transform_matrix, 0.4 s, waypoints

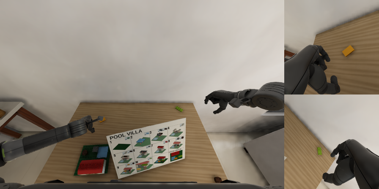R 369 -370 311, 0 0 -100, 97 26 0, 32, tips 15 15 125, 15 79 126, 6 44 75, -10 40 66, -22 39 59. L 357 341 98, -1 0 -100, -88 -48 1, 26, tips 16 -19 106, 17 -75 107, 6 -43 74, -10 -41 66, -22 -39 60. Base. Head 0 47. Camera 70 0 729, 68 0 -73, 0 -100 0
right matrix: -0.259 0.966 0.003 0.369 0.966 0.259 0.004 -0.370 0.004 0.004 -1.000 0.311; gripper: 0.032; thumb: 0.015 0.015 0.125; index: 0.015 0.079 0.126; middle: 0.006 0.044 0.075; ring: -0.010 0.040 0.066; little: -0.022 0.039 0.059
left matrix: 0.483 -0.876 -0.005 0.357 -0.876 -0.483 -0.001 0.341 -0.001 0.005 -1.000 0.098; gripper: 0.026; thumb: 0.016 -0.019 0.106; index: 0.017 -0.075 0.107; middle: 0.006 -0.043 0.074; ring: -0.010 -0.041 0.066; little: -0.022 -0.039 0.060
base: 0.000 0.000 0.000
head: 0.000 0.820

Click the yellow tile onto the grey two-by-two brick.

right matrix: -0.259 0.966 0.004 0.369 0.966 0.259 0.005 -0.370 0.004 0.005 -1.000 0.311; middle: 0.006 0.044 0.074; ring: -0.010 0.041 0.066; little: -0.021 0.039 0.058
left matrix: 0.563 -0.826 0.004 0.446 -0.826 -0.563 0.006 0.332 -0.002 -0.007 -1.000 0.075; thumb: 0.016 -0.018 0.106; index: 0.016 -0.075 0.107; middle: 0.006 -0.043 0.075; little: -0.021 -0.039 0.060
